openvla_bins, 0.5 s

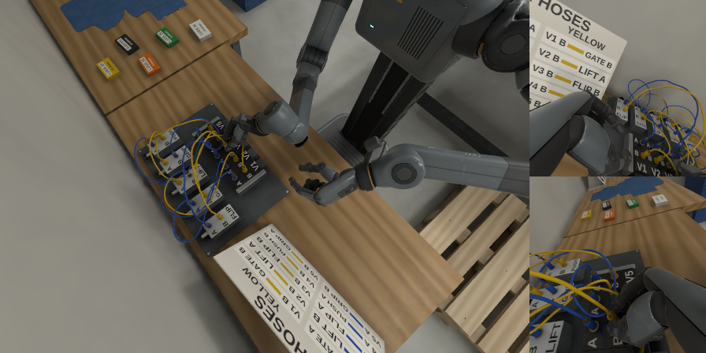R -117 -102 767, -55 66 51, -33 -73 60, 0, tips 16 36 124, 25 59 125, 6 45 63, -14 42 56. L 86 -2 597, -67 -35 66, 51 -86 6, 11, tips 17 -28 123, 25 -65 125, 6 -44 75, -13 -40 67. Base. Camera 754, -5 -34 -94

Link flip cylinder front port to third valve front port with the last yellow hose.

128 129 129 128 128 128 0 129 137 124 127 120 124 128 128 128 128 128 128 128 127 128 128 128 128 29 128 128 128 128 128 128 128 128 128 128 128 128 128 128 128
